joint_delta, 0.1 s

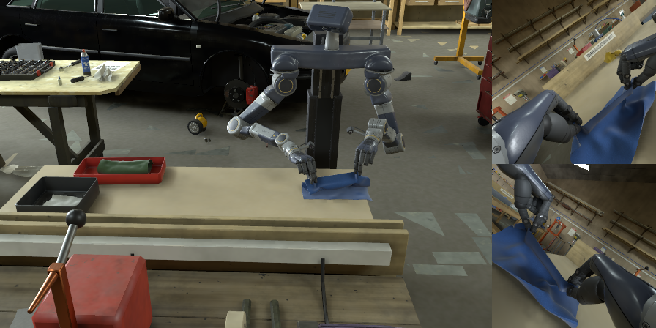R joints 84 41 -118 112 -18 -21 56, 500 -103 864, 60 28 -75, 69 31 66, 0, tips 14 39 126, 24 50 126, 6 50 127, -10 43 56, -22 42 51. L joints 61 20 -80 118 17 -53 5, 500 70 908, 45 -22 -87, -78 38 -50, 0, tips 12 -40 124, 22 -47 125, 3 -49 126, -10 -43 56, -22 -42 51. Torso joints 528. Base. Camera 2219 -291 1744, -90 -4 -43, -4 100 -1

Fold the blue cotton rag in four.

R429574536530581427504501t504528489i496486494m498487492r500500500l500500500 L448545539501517448535500t505477490i498510496m502513493r500500500l500500500 B500500500
